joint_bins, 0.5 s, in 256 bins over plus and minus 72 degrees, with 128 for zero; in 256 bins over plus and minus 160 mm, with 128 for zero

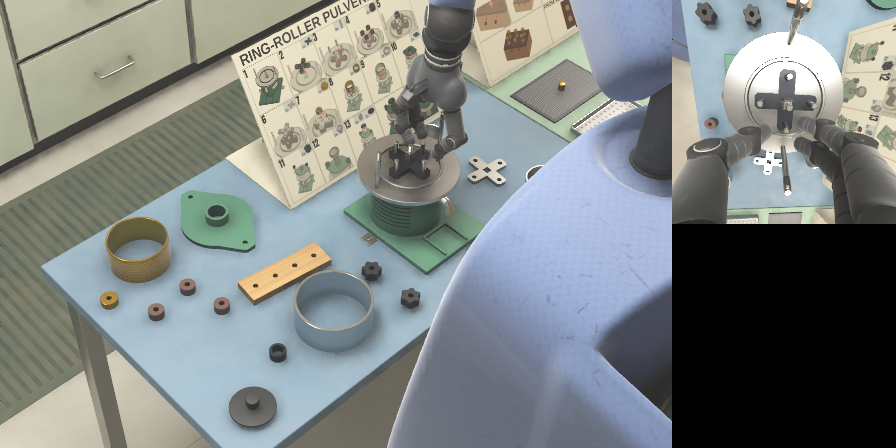R joints 95 54 -114 107 -67 -6 135, 720 -360 158, 7 2 -100, 99 13 7, 31, tips 0 -28 177, 15 27 178, -15 25 178. Torso joints 825. Base. Camera -312 582 1360, 57 -41 -71, -58 -82 1

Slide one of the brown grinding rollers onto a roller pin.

129 128 129 129 127 129 128 57 128 128 128 128 128 128 128 128 128 128 128 128 128
